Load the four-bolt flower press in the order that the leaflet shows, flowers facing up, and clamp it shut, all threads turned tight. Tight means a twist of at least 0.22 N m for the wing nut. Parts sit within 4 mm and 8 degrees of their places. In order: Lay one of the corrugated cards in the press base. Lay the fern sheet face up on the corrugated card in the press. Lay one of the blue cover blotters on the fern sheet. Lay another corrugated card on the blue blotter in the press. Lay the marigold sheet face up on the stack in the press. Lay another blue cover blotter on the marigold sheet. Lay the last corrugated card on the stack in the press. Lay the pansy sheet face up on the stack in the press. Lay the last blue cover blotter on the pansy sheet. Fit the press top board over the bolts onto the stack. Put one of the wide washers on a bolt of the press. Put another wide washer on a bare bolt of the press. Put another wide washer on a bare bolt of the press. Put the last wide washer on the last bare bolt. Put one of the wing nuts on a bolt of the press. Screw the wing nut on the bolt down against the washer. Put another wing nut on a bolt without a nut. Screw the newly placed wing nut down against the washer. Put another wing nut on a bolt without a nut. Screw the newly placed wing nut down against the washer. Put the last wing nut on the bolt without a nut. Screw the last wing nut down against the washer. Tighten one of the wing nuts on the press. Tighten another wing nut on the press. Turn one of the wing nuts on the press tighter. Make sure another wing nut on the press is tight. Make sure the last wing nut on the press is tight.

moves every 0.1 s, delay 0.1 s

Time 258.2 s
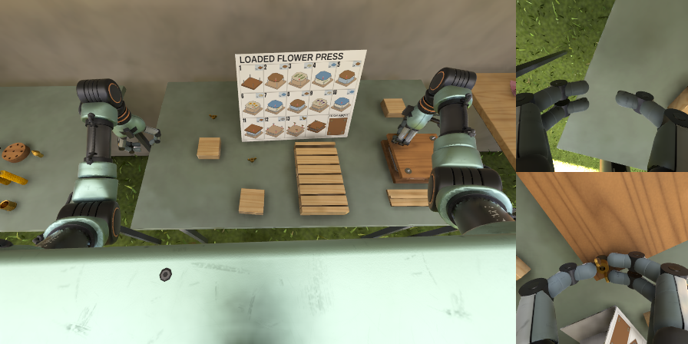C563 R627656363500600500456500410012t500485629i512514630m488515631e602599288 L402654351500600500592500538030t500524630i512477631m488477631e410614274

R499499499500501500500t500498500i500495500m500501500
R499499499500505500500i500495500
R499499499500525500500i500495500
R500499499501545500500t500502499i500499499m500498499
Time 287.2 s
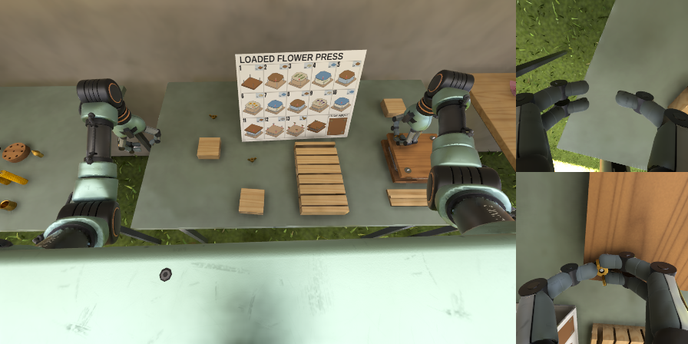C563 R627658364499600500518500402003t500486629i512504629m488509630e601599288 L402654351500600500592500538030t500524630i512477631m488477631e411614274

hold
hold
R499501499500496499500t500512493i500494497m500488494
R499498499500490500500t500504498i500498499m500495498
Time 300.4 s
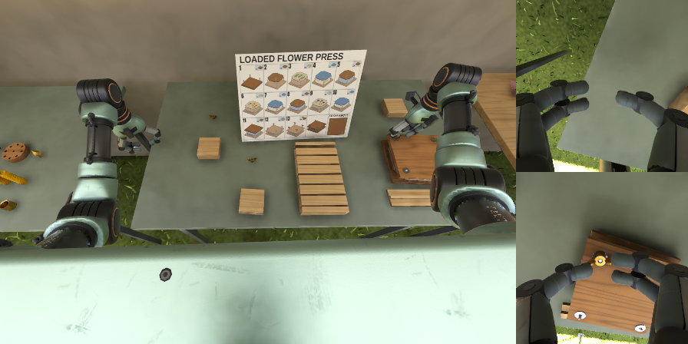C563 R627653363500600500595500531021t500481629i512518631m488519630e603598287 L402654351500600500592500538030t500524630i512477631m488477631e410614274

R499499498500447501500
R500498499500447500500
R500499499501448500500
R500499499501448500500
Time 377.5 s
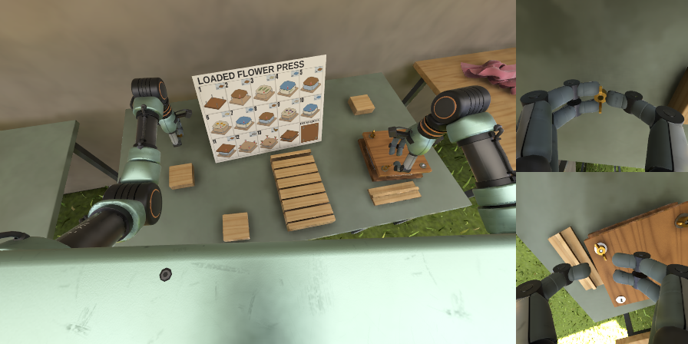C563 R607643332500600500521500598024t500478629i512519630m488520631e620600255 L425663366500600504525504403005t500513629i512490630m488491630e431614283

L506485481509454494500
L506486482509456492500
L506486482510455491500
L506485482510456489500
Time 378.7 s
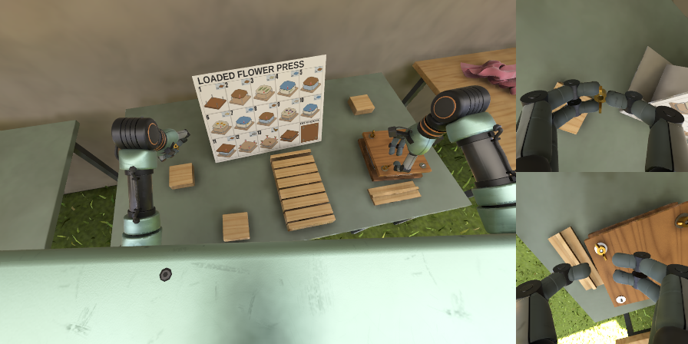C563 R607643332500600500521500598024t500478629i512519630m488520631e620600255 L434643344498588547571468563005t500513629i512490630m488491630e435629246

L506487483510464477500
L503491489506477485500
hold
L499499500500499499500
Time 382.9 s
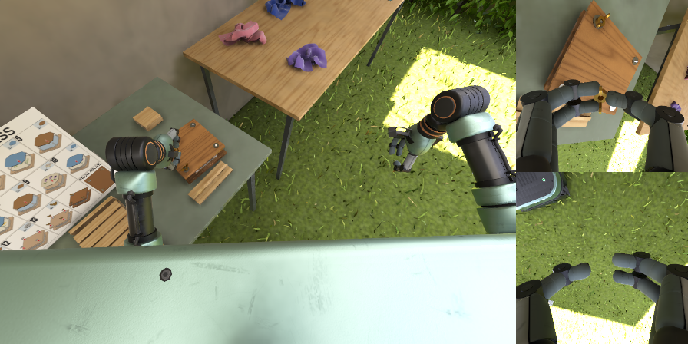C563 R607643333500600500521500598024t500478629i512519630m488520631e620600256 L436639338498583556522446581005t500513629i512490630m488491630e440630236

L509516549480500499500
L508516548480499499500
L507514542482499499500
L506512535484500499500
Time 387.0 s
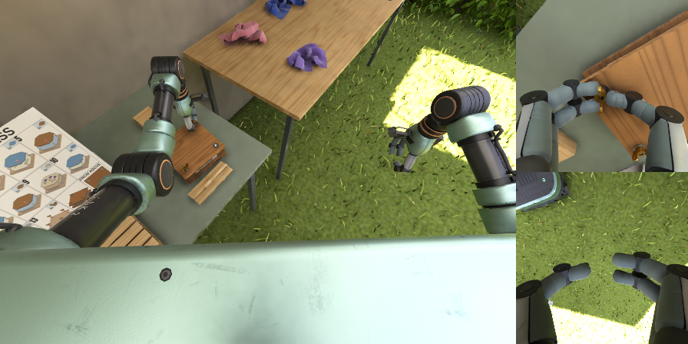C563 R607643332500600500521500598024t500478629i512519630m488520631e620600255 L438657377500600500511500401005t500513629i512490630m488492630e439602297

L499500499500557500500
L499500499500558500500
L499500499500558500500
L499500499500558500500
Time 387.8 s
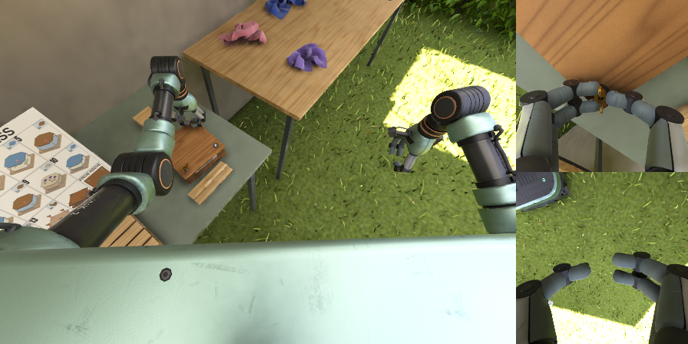C563 R607643332500600500521500598024t500478629i512519630m488520631e620600255 L437657378500600500400500502005t500513629i512490630m488492630e439601298

L499500499500557500500
L499500499500556500500
L499500499501557500500
L499500499501553500500
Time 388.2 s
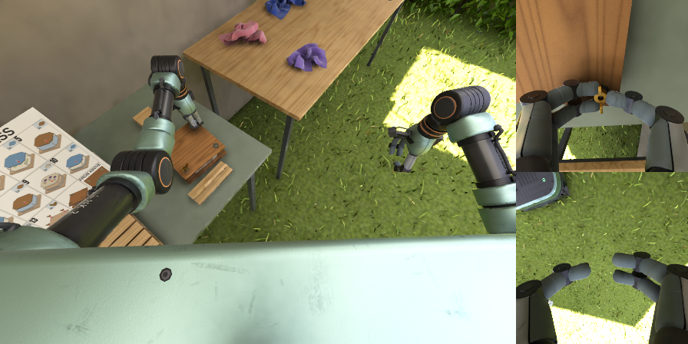C563 R607643332500600500521500598024t500478629i512519630m488520631e620600255 L437657378500600500428500570005t500513629i512490630m488492630e439600298

L499500499500533500500
hold
hold
L499500499501500500500
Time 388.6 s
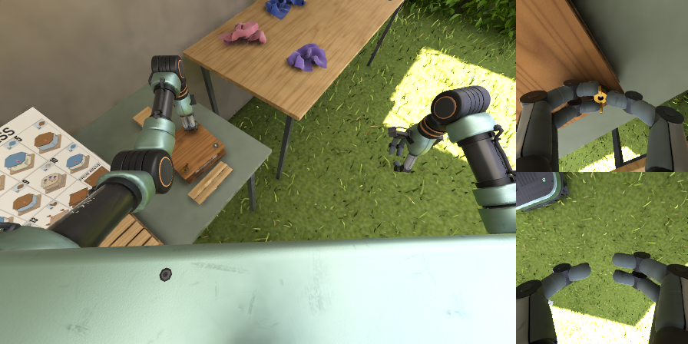C563 R607643332500600500521500598024t500478629i512519630m488520631e620600255 L438657378500600500482500598005t500513629i512490630m488492630e439600298

hold
hold
L499499499500498500500t500497499i500504499m500502499
L499496499500495500500t500499500i500501500m500501500
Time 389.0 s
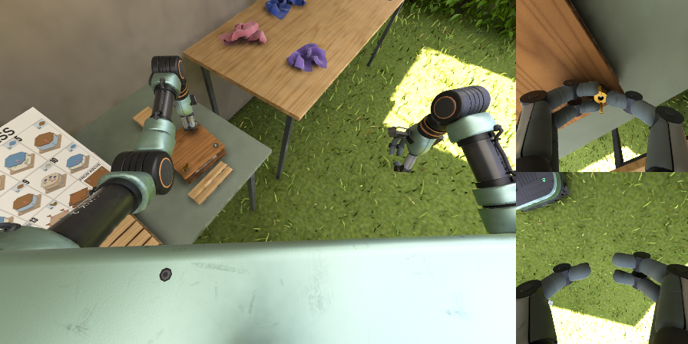C563 R607643332500600500521500598024t500478629i512519630m488520631e620600255 L438657378500600500482500598005t500513629i512490630m488492630e439601298

L498489498500489500500t500501500i500499500m500499500
L498482498500481500500t500502500i500498500m500498500
L498484498500466500500t500503499i500496499m500497499
L499492499500452499500t500505500i500495500m500496500
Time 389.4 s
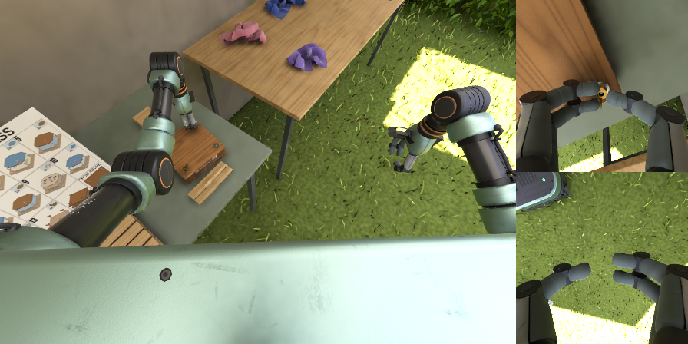C563 R607643332500600500521500598024t500478629i512519630m488520631e620600255 L438654378500600500466500594007t500514629i512489630m488490631e440601298

L500498499500446499500t500505500i500494500m500492500
L499499499500444500500
L499499499500443500500
L500499499500444500500
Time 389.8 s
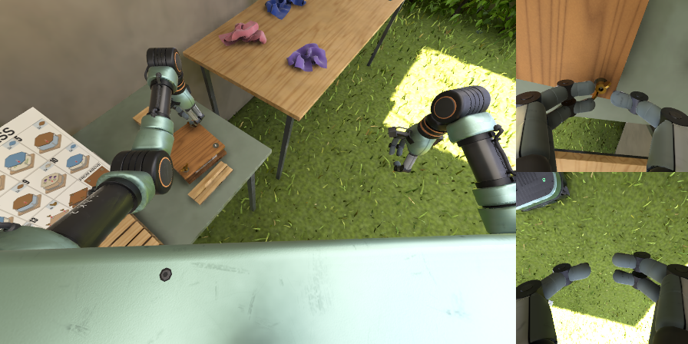C563 R607643332500600500521500598024t500478629i512519630m488520631e620600255 L437652378500600500410500543018t500519629i512483630m488484630e439601298

L500499499500444500500
L499499499500443500500i500499500
L499499498500444500500
L499500498500444500500
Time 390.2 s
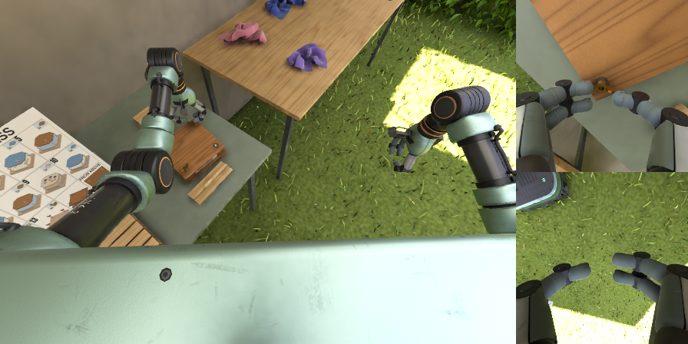C563 R607643332500600500521500598024t500478629i512519630m488520631e620600255 L438652378500600500407500462021t500520629i512482630m488482630e439600298

L499500499500444500500
L499499499500443500500
L499498499500443500500
L499499498500443500500
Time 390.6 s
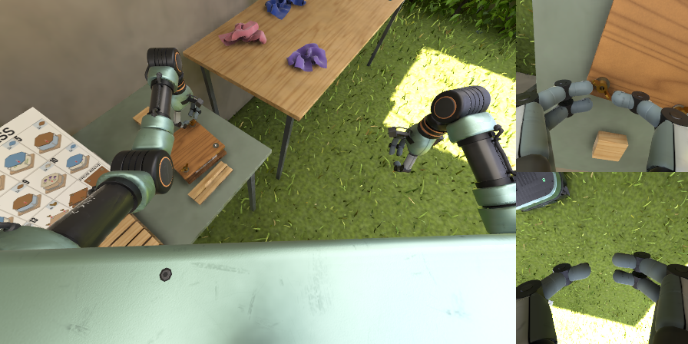C563 R607643332500600500521500598024t500478629i512519630m488520631e620600255 L437652378500600500456500410021t500520629i512482630m488482630e439600298

L499499499501444500500
L499500499501444500500
L500499499500444500500
L500499499500444500500
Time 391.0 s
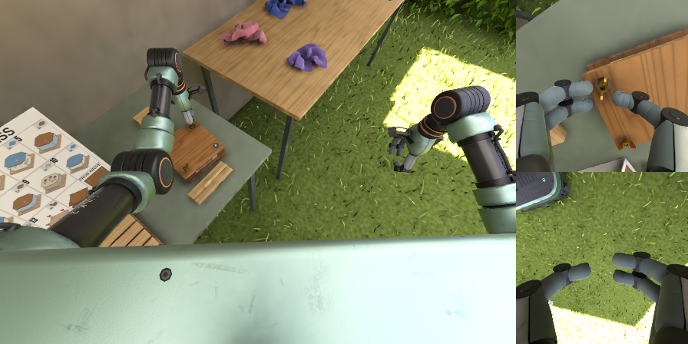C563 R607643332500600500521500598024t500478629i512519630m488520631e620600255 L437652378500600500548500413021t500520629i512482630m488482630e439601298

L499499499500443500500
L499499498500445500500
L499499498500443500500
L500499499501444500500
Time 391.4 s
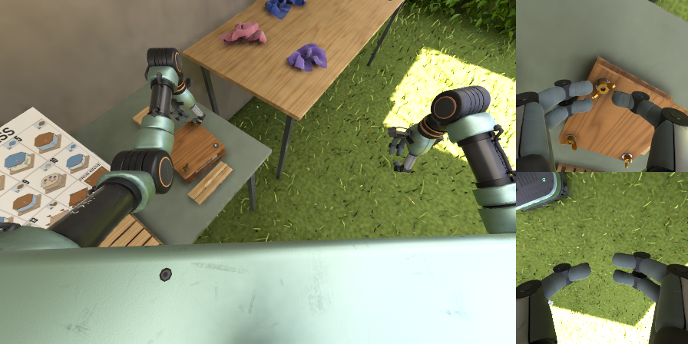C563 R607643332500600500521500598024t500478629i512519630m488520631e620600255 L437652378500600500597500478021t500520629i512482630m488482630e439600298

L499499499501444500500
L499499499500444500500
L499499499500444499500
L499499499500444500500
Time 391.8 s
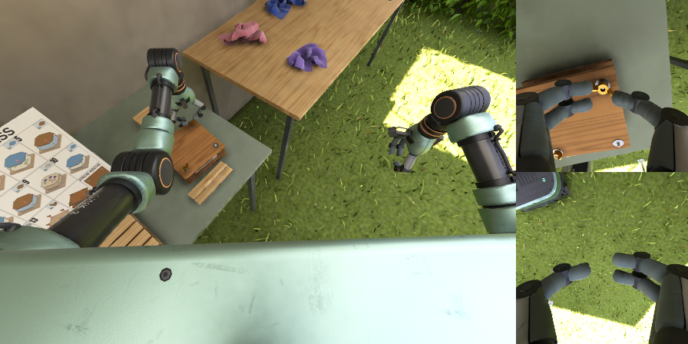C563 R607643332500600500521500598024t500478629i512519630m488520631e620600255 L437652378500600500582500558021t500520629i512482630m488482630e439601298

L499500498500444500500
L500505499500459500500
L500512499500478500500
L499511499500492500500
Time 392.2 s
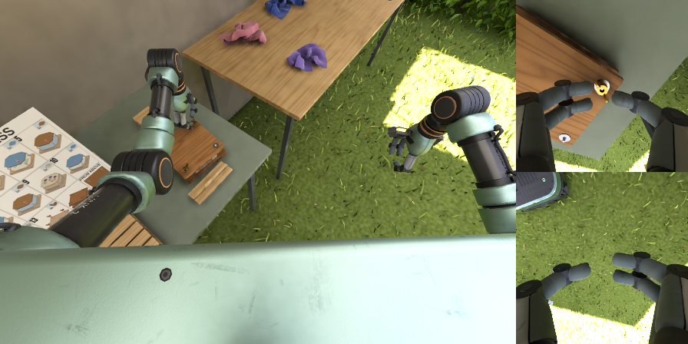C563 R607643332500600500521500598024t500478629i512519630m488520631e620600255 L437653378500600500520500598021t500520629i512482630m488482630e439601298

L499505499
hold
hold
Lt500498500i500501500m500501500
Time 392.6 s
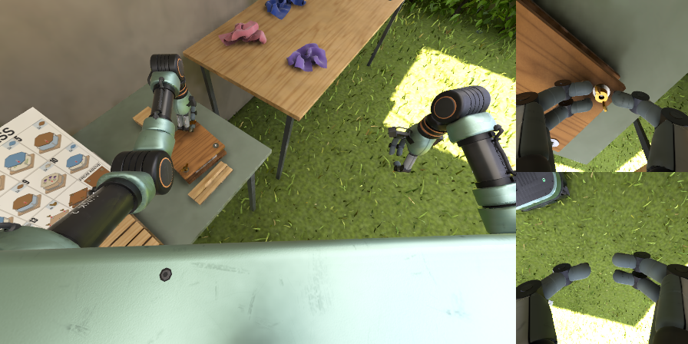C563 R607643332500600500521500598024t500478629i512519630m488520631e620600255 L437656378500600500513500599021t500520629i512482630m488482630e439601298

L499499498500501500500t500495500i500504500m500505500
hold
L499499499500502500500t500496500i500504500m500505500
Lt500497500i500504500m500505500
Lt500497500i500500501m500505500
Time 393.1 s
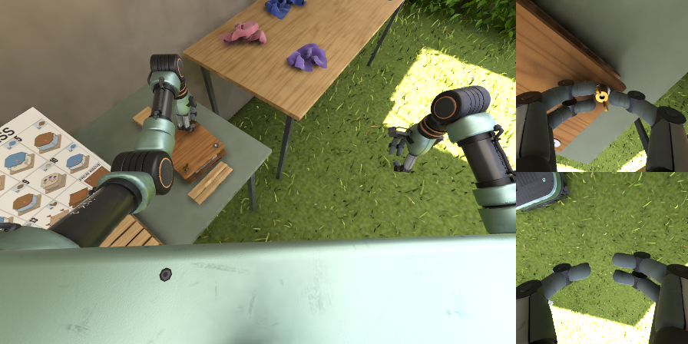C563 R607643332500600500521500598024t500478629i512519630m488520631e620600255 L437656378500600500514500599013t500515629i512485630m488486630e439601298

L499499499501501500500t500502500i500499500m500505500
L499499499501506500500m500505500
L499500499500525500500t500499499i500503499m500501499
L499500499500545500500t500494498i500505498m500503498
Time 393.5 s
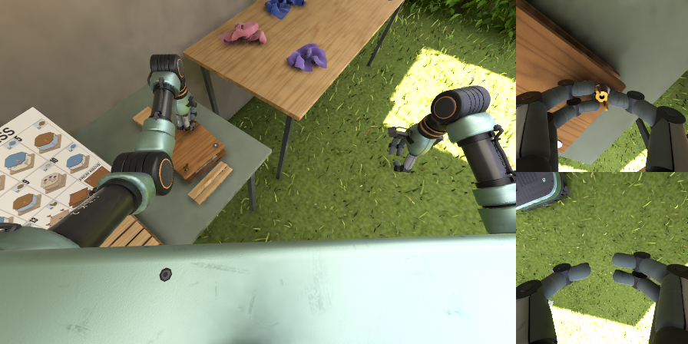C563 R607643332500600500521500598024t500478629i512519630m488520631e620600255 L437656378500600500518500598011t500516629i512484631m488491631e439601298

L499499500500554500500t500491496i500508497m500504497
L499499499500556500500
L499499499500556500500t500494497i500506497
L499499499500556500500t500494496i500506497m500505497
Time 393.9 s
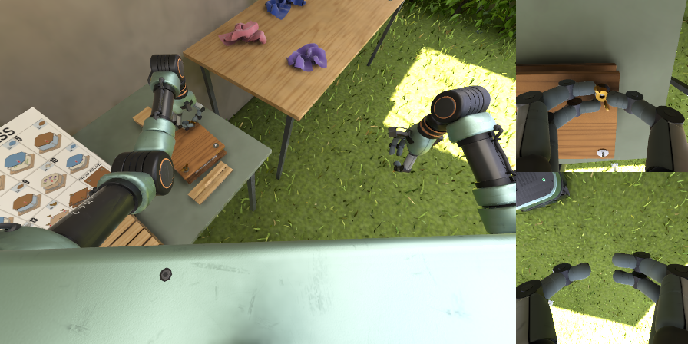C563 R607643332500600500521500598024t500478629i512519630m488520631e620600255 L438656378500600500580500559008t500513629i512485631m488491630e439601298

L498499499500557500500t500495497m500504498
L498499499500556500500i500505498
L498499499500557500500t500494497
L498499499500557500500t500493496i500505497m500505497
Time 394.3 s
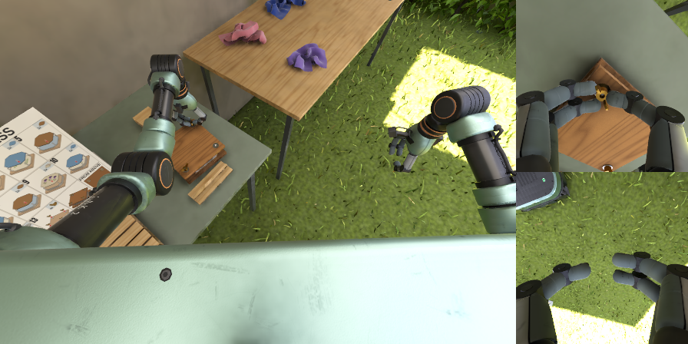C563 R607643332500600500521500598024t500478629i512519630m488520631e620600255 L438656378500600500598500480007t500513629i512486630m488492630e439601298

L498499499500557500500t500492495i500506497
L498499499500556500500
L499500499500557500500t500491495i500507497m500503499
L499499500500556500500
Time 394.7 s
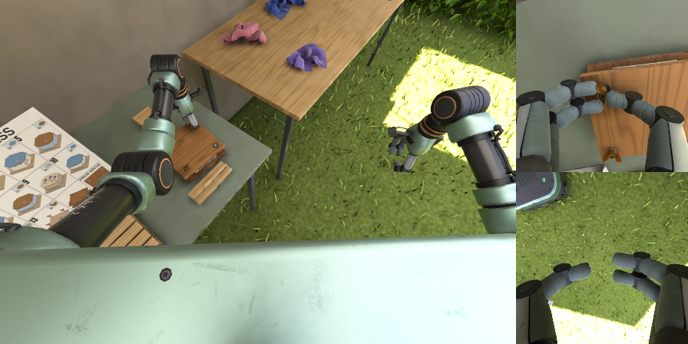C563 R607643332500600500521500598024t500478629i512519630m488520631e620600255 L437656378500600500549500413004t500513629i512487630m488495628e439601298

L499499500500556500500m500503500
L499500499500556499500i500507497
L499500499500558499500
L499500499500557500500
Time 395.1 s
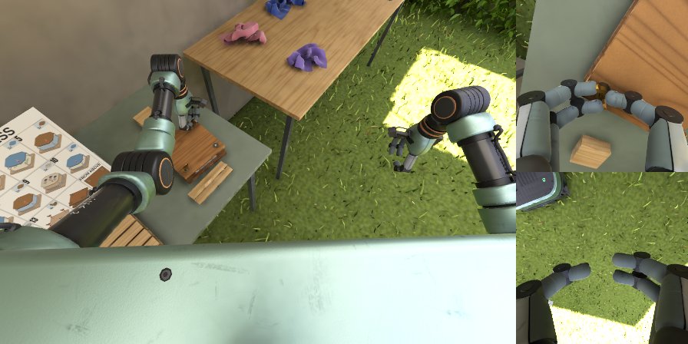C563 R607643332500600500521500598024t500478629i512519630m488520631e620600255 L437656378500600500478500402004t500512629i512487630m488495628e439601298

L499500499500556500500
L499500499500557500500
L499500499500558500500
L499500498500556500500t500491494i500508496
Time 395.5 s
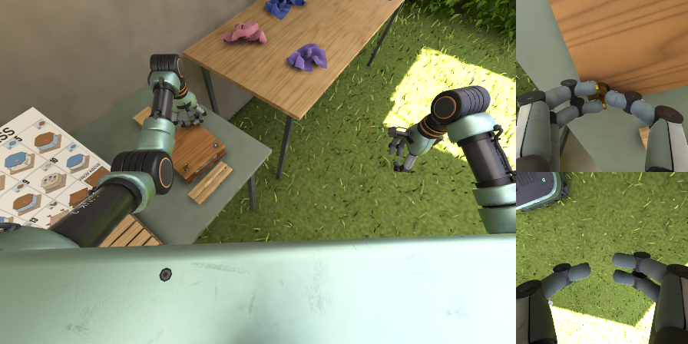C563 R607643332500600500521500598024t500478629i512519630m488520631e620600255 L437656378500600500407500462004t500512629i512487630m488494629e439601298

L499500498500556500500
L499500498500557500500
L499500498500556500500
L499500498500556500500
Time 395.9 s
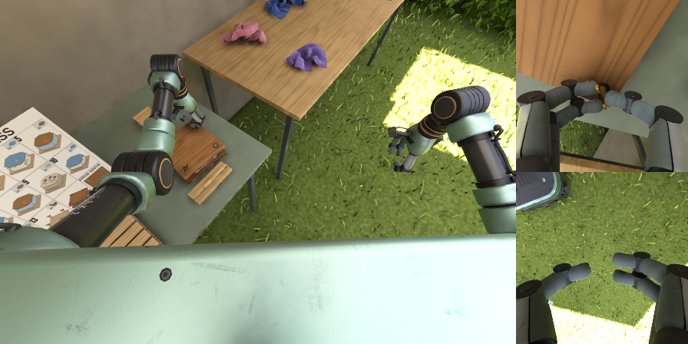C563 R607643332500600500521500598024t500478629i512519630m488520631e620600255 L437656378500600500406500535004t500512629i512487630m488494629e439601298

L499500498499556500500
L498500498499552500500
L498500498500533500500
L498500498500513500500
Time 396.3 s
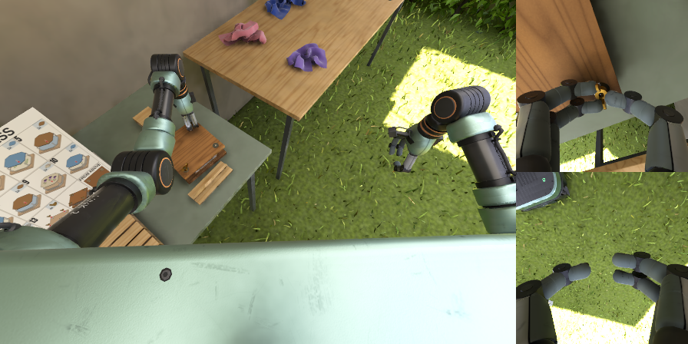C563 R607643332500600500521500598024t500478629i512519630m488520631e620600255 L438656378500600500471500596004t500512629i512487630m488494629e439601298

hold
hold
Lt500490494i500509496m500503501
L498500498500498500500t500493495i500507497m500502500
L498499498500492500500t500497499i500502499m500501500
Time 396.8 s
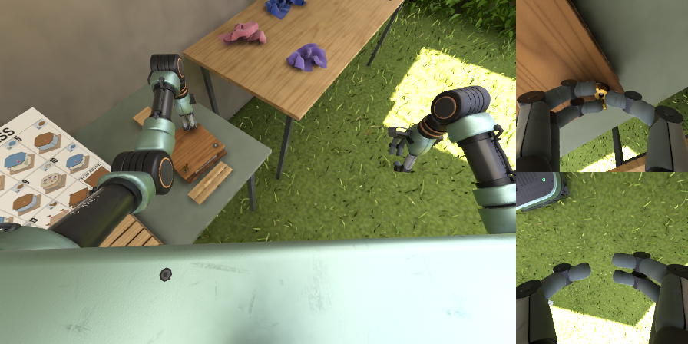C563 R607643332500600500521500598024t500478629i512519630m488520631e620600255 L438656378500600500482500598004t500512629i512487630m488495629e439601298

L498497498500485500500t500501500i500499500m500499500
L498492498500481500500t500502500i500497500m500498500
L498487499500478500500t500504499i500496500m500496499
L499488499500467500500t500505499i500495500m500496499
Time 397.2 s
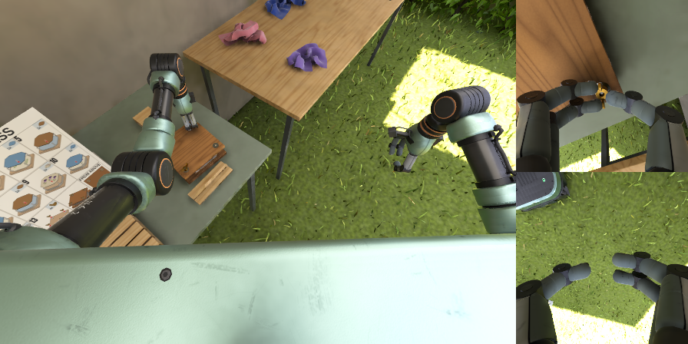C563 R607643332500600500521500598024t500478629i512519630m488520631e620600255 L438655377500600500465500594006t500513630i512487631m488493630e439601298

L499494499500454500500t500506500i500495500m500490501
L499498499500448500500i500497500
L499499499500446500500
L499499499500447500500m500496501
